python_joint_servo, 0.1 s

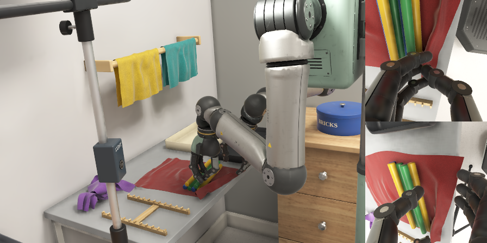R joints 15 32 -64 121 -21 -85 -90, 389 -60 815, 46 1 -89, -89 0 -46, 48, tips 0 -12 145, 23 53 147, 0 54 147, -23 53 147. L joints -6 9 -29 118 3 -101 28, 397 96 820, 14 0 -99, -99 -2 -14, 0, tips 0 1 143, 23 0 145, 0 -12 148, -23 0 145. Torso joints 802. Base. Camera -245 1092 1393, 55 -78 -31, -83 -55 -9
right.servo_j([0.255, 0.565, -1.118, 2.109, -0.370, -1.488, -1.577])
right.gripper.move(0.048)
right.move_thumb(0.000, -0.012, 0.145)
right.move_index(0.023, 0.053, 0.147)
right.move_middle(0.000, 0.054, 0.147)
right.move_ring(-0.023, 0.053, 0.147)
left.servo_j([-0.104, 0.159, -0.514, 2.052, 0.059, -1.763, 0.494])
left.gripper.move(0.000)
left.move_thumb(0.000, 0.001, 0.143)
left.move_index(0.023, 0.000, 0.145)
left.move_middle(0.000, -0.012, 0.148)
left.move_ring(-0.023, 0.000, 0.145)
torso.move(0.802)
base.move(0.000, 0.000, 0.000)

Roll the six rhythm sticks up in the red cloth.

right.servo_j([0.526, 0.622, -1.482, 2.108, -0.306, -1.467, -1.333])
right.move_index(0.023, 0.054, 0.146)
right.move_ring(-0.023, 0.054, 0.146)
left.servo_j([-0.111, 0.165, -0.521, 2.057, 0.060, -1.757, 0.502])
left.gripper.move(0.001)
left.move_thumb(0.000, 0.001, 0.144)
left.move_index(0.023, -0.002, 0.146)
left.move_middle(0.000, -0.004, 0.145)
left.move_ring(-0.023, -0.001, 0.146)
